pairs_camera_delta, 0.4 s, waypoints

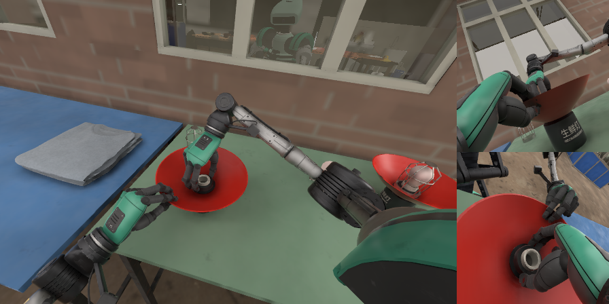R -73 81 532, -8 80 59, -64 41 -65, 51, tips 15 13 124, 24 79 126, 6 80 125, -10 40 65, -22 39 59. L -141 116 448, 57 -7 82, -26 93 26, 0, tips 15 -42 123, 24 -51 125, 6 -54 124, -10 -43 56, -22 -42 51. Base. Head -32 28. Camera 488, 9 -80 -60

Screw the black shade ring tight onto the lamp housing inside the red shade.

R: position x=+0 y=+2 z=+2 rotation rx=-2.8 ry=+29.4 rz=+21.6 grip=-17 thumb thumb_x=+5 thumb_y=+50 thumb_z=-18 index index_x=-3 index_y=-27 index_z=-6 middle middle_x=-1 middle_y=-25 middle_z=-8 ring ring_x=+0 ring_y=+0 ring_z=-5 little little_x=+2 little_y=+0 little_z=-4 | L: position x=+0 y=+0 z=+0 rotation rx=+0.2 ry=+0.1 rz=-0.1 thumb thumb_x=+9 thumb_y=-37 thumb_z=-22 index index_x=-8 index_y=+28 index_z=-17 middle middle_x=-2 middle_y=+21 middle_z=-14 ring ring_x=+0 ring_y=+0 ring_z=+0 little little_x=+0 little_y=+0 little_z=+0 | base forward=+0 left=+0 turn_left=+0.0 | head pan=+0.1 tilt=+0.0
